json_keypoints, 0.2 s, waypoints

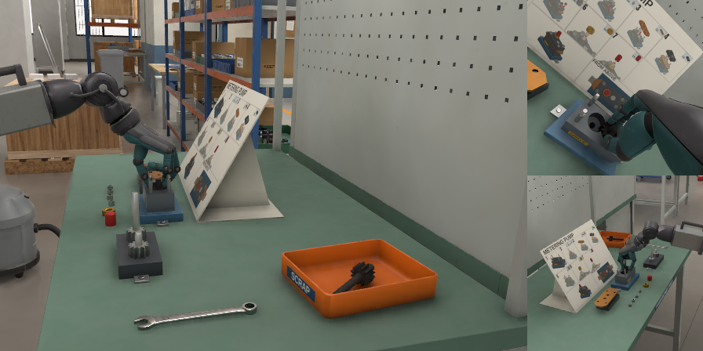R 653 329 75, 1 1 -100, 96 27 1, 18, tips 15 31 122, 23 64 123, 7 64 123, -9 31 78, -19 32 70. Base. Camera 848 -760 388, 3 96 -26, 100 -2 3
{"arm": {"points": [652.0, 328.3, 195.2, 634.2, 323.8, 75.0, 671.2, 334.2, 75.3], "thumb": [15.1, 30.9, 121.9], "index": [23.4, 64.4, 123.1], "middle": [6.6, 64.3, 123.0], "ring": [-9.1, 31.2, 78.0], "little": [-18.6, 31.9, 69.8]}, "base": [0.0, 0.0, 0.000]}

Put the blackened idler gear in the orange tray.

{"arm": {"points": [652.9, 328.6, 195.2, 640.0, 325.0, 75.2, 666.0, 332.2, 75.2], "thumb": [15.1, 37.3, 122.0], "index": [23.4, 59.6, 122.5], "middle": [6.6, 57.4, 123.0], "ring": [-8.7, 30.9, 76.7], "little": [-17.9, 32.2, 69.9]}, "base": [0.0, 0.2, 0.001]}
